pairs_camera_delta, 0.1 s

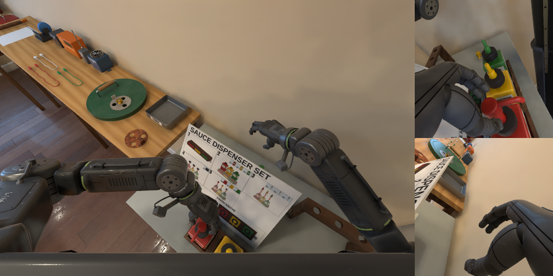R 175 3 602, -9 30 95, -57 -79 20, 49, tips 12 8 104, 20 70 105, 5 71 105, -8 34 55, -18 33 50. L -12 250 509, -10 75 66, -93 -30 21, 42, tips 13 -11 105, 19 -66 105, 4 -66 106, -9 -35 49, -19 -34 45. Base. Head 0 55. Camera 767, 0 -57 -82

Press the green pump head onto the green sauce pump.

R: position x=+44 y=+32 z=+59 rotation rx=+0.1 ry=+2.3 rz=-19.3 grip=+1 thumb thumb_x=+0 thumb_y=+0 thumb_z=+0 index index_x=+0 index_y=+0 index_z=+0 middle middle_x=+0 middle_y=+0 middle_z=+0 little little_x=+0 little_y=+0 little_z=+0 | L: position x=-6 y=-22 z=-25 rotation rx=+1.2 ry=-0.8 rz=-1.0 grip=+8 thumb thumb_x=-1 thumb_y=+5 thumb_z=+0 index index_x=+0 index_y=-4 index_z=+0 middle middle_x=+0 middle_y=-4 middle_z=+0 ring ring_x=+0 ring_y=+1 ring_z=+4 little little_x=+0 little_y=+1 little_z=+3 | base forward=+0 left=+0 turn_left=+0.0
